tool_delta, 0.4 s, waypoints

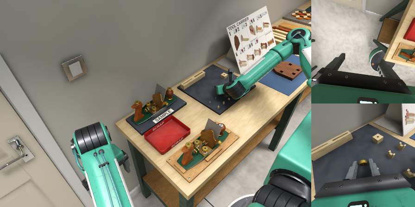R 297 865 1016, -14 58 80, 98 0 18, 36. L -188 634 337, 0 100 0, 72 0 70, 110. Base. Camera 894, -6 69 73, 100 9 0

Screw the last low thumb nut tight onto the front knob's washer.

R500500500500500500464 L500500500500500500500 B500500500
